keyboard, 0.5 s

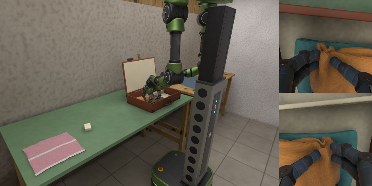R 166 611 1501, -6 100 -6, 74 0 -68, 16, tips 0 -17 145, 12 16 146, -12 16 146. L 86 611 1417, 5 100 6, -74 0 68, 16, tips 0 16 144, 12 -17 147, -12 -16 146. Base. Camera 665, 1 35 94, 100 -2 0

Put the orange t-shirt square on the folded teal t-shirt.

R> d5 f1 s5 z23 thumb 0 -9 0 index 0 4 0 middle 0 3 0 L> d5 r1 s4 z24 thumb 0 10 0 index 0 -4 0 middle 0 -4 0
